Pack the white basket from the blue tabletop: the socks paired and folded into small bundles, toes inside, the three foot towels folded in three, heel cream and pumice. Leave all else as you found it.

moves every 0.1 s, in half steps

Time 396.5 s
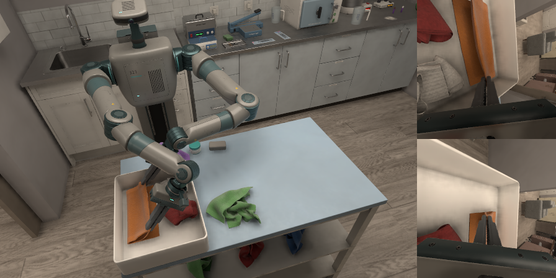C541 R432715380441574468424436493004e404649452 L417715433436575483427434481004e530664493

R495498504
R491498505 L494498500
R489498504 L492498501
hold
hold
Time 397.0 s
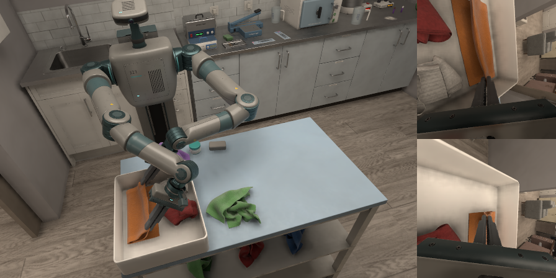C541 R431716380441574468424436493004e403649452 L416715433436575483427434481004e529664492

hold
hold
R501504504499502503500 L503506503499500504500
R506512504497502505500 L506514504
R511520507496502508500 L510522505498500507500
R511522509494502508500 L513522506497500509500
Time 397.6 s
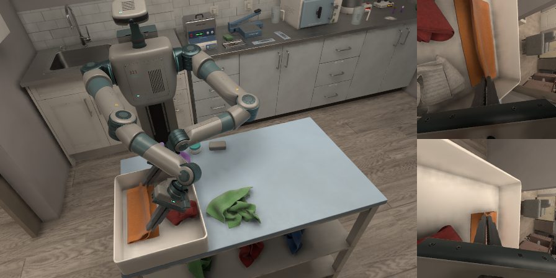C541 R432718380438572468425434495004e407651454 L418718433435574483429432481004e530666494

R511522509494502506500 L513524506497498509500
R509522508494502506500 L513522506499498509500
L508516504
R500506506497500503500
R496498506 L499502503
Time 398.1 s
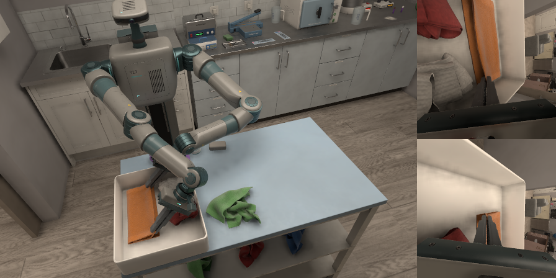C541 R435721381436569466428431497004e418658462 L420722433432570481432429481004e533672498

hold
hold
hold
hold
R485494507500500500510 L492494501498502501510
R477490508500498500520 L487492498498502501520
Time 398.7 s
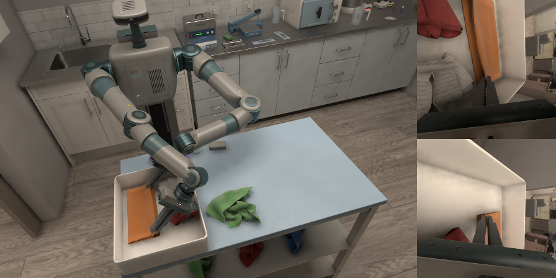C541 R435722381436569466428431497014e417658462 L420722434432571482432429481007e533672498

R475488508 L485488499
R482486508 L489486499499500498500
R499484509500500494500 L503484503500500494500
R514480510501498489500 L517482507503500489500
R525476511503496482500 L527478510505500484500
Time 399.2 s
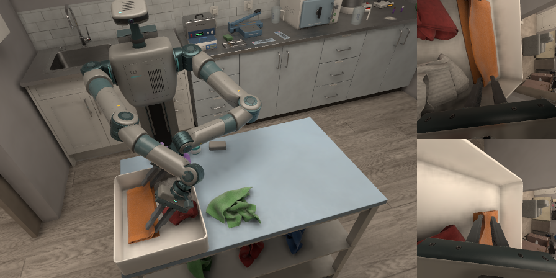C541 R433719382438570465426433497024e408653455 L419719433433572482430431482024e533669496

R528474509505494477503 L528474509506500479503
R522468508508494472500 L522466509508500472500
R517458507511494469500 L515458508508500468500
R509446508516492465500 L508446506511500463500e457408453
R506434506520492464503 L506438504512500460503e446398451
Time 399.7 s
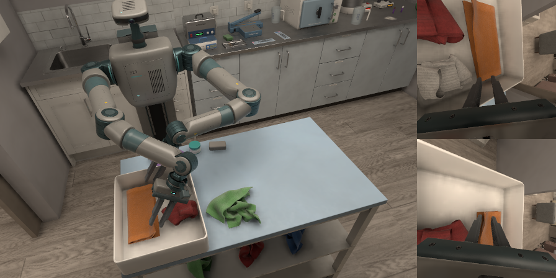C541 R438712383453582467415448490027e397643448 L424712435448584486419446478027e530656491

R504428505521490461500 L504430505511500458500e434392448
R501424504521492461503 L506426504511500458503e427394453
R493426504520492464500 L508426512511500458500
R484424508520494464504 L513426519510500461503
R468424513518494466500 L517424532509500463500
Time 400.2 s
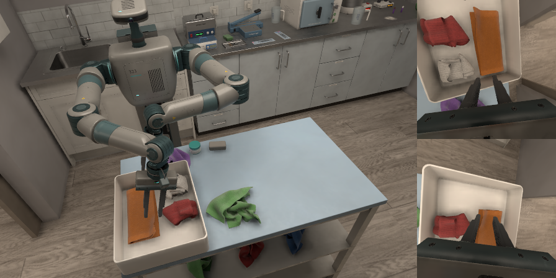C541 R438698383479595478406474479037e379633443 L426698436474596493407473475036e517634483

R453422516518496466503 L522424546509500463504
R439420520518496466500 L523420558509500463500
R435424520517496469500 L525424561509500465500
R449444517511496477500 L518444547507500477500
L511470528
